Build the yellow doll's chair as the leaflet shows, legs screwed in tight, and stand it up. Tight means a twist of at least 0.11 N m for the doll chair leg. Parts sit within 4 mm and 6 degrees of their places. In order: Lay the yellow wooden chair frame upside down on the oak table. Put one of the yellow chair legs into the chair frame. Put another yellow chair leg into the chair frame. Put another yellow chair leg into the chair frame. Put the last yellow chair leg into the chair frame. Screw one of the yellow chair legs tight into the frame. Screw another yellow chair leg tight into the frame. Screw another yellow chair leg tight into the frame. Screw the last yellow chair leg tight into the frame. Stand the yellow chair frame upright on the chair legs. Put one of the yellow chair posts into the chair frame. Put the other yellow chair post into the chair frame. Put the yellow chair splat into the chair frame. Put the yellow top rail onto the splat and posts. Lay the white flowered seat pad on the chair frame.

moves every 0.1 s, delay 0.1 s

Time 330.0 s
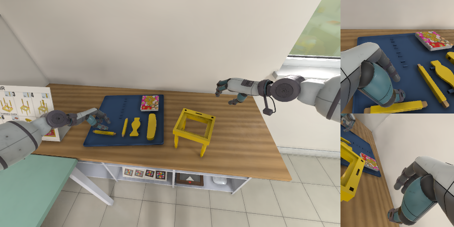C546 R570608387487588546422462551050t521522654i530593655m506594654e661535263 L406657384557582500500500400010t521464653i523421655m509446593e342586252 E506546

L500479499
L500483499
L500490500
hold
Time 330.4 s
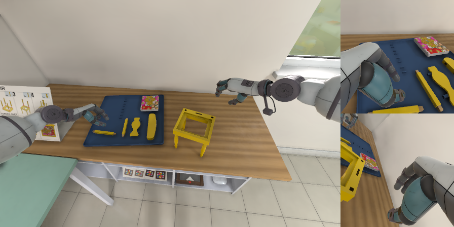C546 R570608387487588546422462551050t521522654i530593655m506594654e661535263 L406650383557582500500500400010t521464653i523421655m509446593e339581252 E506546

hold
L500500500
hold
L499499498500501501500
L497499493500503500500
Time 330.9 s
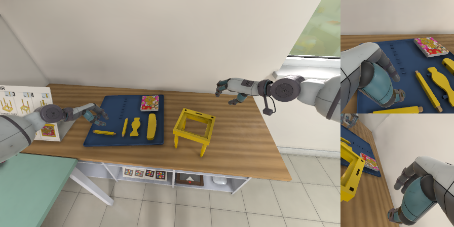C546 R570608387487588546422462551050t521522654i530593655m506594654e661535263 L406649383557582500500500400010t521464653i523421655m509446593e339580252 E506546

L495500487499506500500
L493506480499508500500
L493510479500509500500
L495513485500506499500
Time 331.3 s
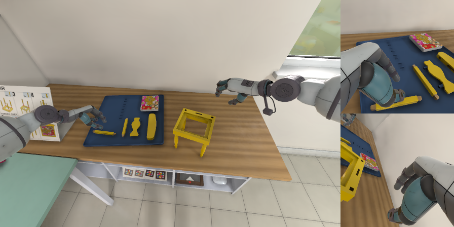C546 R570608387487588546422462551050t521522654i530593655m506594654e661535263 L403650377556582494491500400010t521464653i523421655m509446593e338579249 E506546

L497511494
L499508498499501500500
hold
L501500500
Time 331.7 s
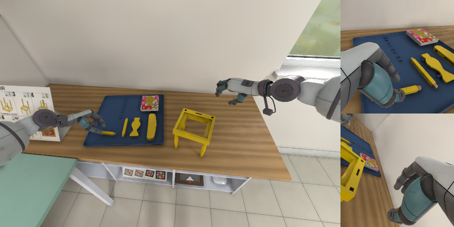C546 R570608387487588546422462551050t521522654i530593655m506594654e661535263 L402654374556582492487500401010t521464653i523421655m509446593e338580247 E506546

hold
L500500500
L500502500
L500505500
